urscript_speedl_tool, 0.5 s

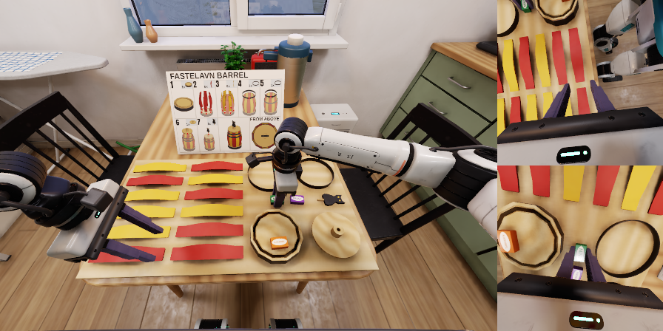R 90 516 311, 0 100 0, -2 0 100, 25. L -220 435 147, 34 94 1, 3 0 -100, 50. Base. Head 0 49. Camera 539, 0 75 66, 100 0 0

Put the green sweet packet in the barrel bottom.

speedl(in_tool([0.001, -0.003, -0.054, 0.00, 0.00, 0.14]), a=5) # right
rq_move(221) # right
speedl(in_tool([0.000, 0.000, 0.000, 0.00, 0.00, 0.00]), a=5) # left
rq_move(155) # left
set_base([0.000, 0.000, 0.000])
set_head([0.00, 0.00])
